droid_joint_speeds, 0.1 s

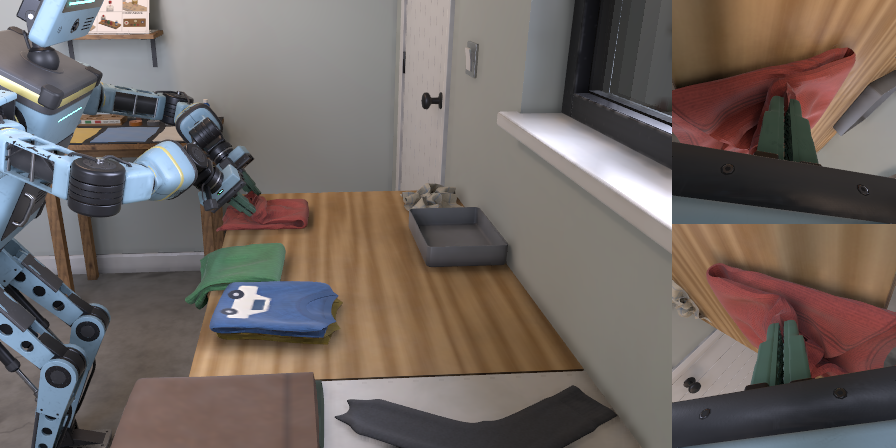R joints 107 36 -91 108 -140 53 -12, 600 -64 51, 62 37 -69, -75 0 -67, 3. L joints 103 36 -85 107 -140 56 -15, 604 72 50, 62 -35 -70, 75 2 66, 3. Torso joints 364. Base. Camera 747 -1608 602, 4 93 -36, 100 -5 0

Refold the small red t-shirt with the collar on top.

[-0.05, -0.01, -0.01, -0.02, -0.05, -0.03, 0.01, 1.00, -0.05, 0.01, -0.01, 0.02, -0.07, -0.01, 0.03, 1.00, 0.000, 0.000, 0.000, 0.00]
